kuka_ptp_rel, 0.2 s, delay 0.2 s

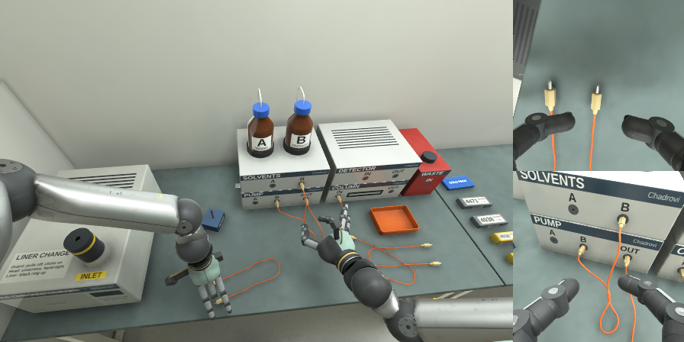R joints 24 63 -94 124 54 -31 121, 469 -211 164, 88 21 -41, 29 -95 14, 36, tips 0 -28 145, 23 103 129, 0 26 147, -23 103 129. L joints 77 25 -119 108 -59 -22 9, 383 106 52, 1 -1 -100, 94 33 0, 40, tips 0 29 129, 23 -98 133, 0 -28 130, -23 -102 129. Torso joints 853. Base. Camera 132 -10 798, 66 -6 -75, -10 -100 0

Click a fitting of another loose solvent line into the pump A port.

R: PTP_REL {A1 0.03, A2 0.01, A3 0.01, A4 -0.02, A5 -0.06, A6 -0.01, A7 0.06}
R: GRIP(36.3)
L: GRIP(40.0)
